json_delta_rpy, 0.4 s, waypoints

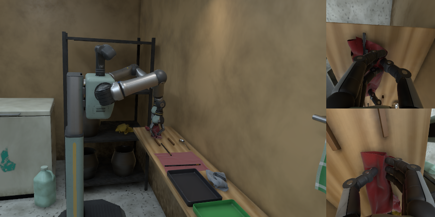R 471 11 24, -9 0 -100, -98 15 9, 15, tips 0 -15 142, 23 19 145, 0 18 145, -23 19 145. L 519 186 53, 1 -1 -100, 100 -2 1, 0, tips 0 7 146, 23 3 144, 0 -10 149, -23 2 144. Base. Camera -91 -1903 691, 29 93 -23, 96 -29 6

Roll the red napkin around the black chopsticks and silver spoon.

{"right": {"position": {"x": 5.8, "y": -1.2, "z": 0.1}, "rotation": {"roll": 0.1, "pitch": -0.3, "yaw": 0.1}, "grip": 0.05, "thumb": {"thumb_x": 0.0, "thumb_y": 4.0, "thumb_z": -0.1}, "index": {"index_x": 0.0, "index_y": -4.0, "index_z": 0.2}, "middle": {"middle_x": 0.0, "middle_y": -4.6, "middle_z": -0.1}, "ring": {"ring_x": 0.0, "ring_y": -3.9, "ring_z": 0.2}}, "left": {"position": {"x": 0.1, "y": -0.2, "z": 0.0}, "rotation": {"roll": 0.1, "pitch": -0.2, "yaw": 0.0}, "thumb": {"thumb_x": 0.0, "thumb_y": -12.5, "thumb_z": -6.2}, "index": {"index_x": 0.0, "index_y": 0.3, "index_z": -0.1}, "middle": {"middle_x": 0.0, "middle_y": 13.1, "middle_z": -5.1}, "ring": {"ring_x": 0.0, "ring_y": 0.4, "ring_z": -0.8}}, "base": {"forward": 0.1, "left": 0.0, "turn_left": 0.0}}
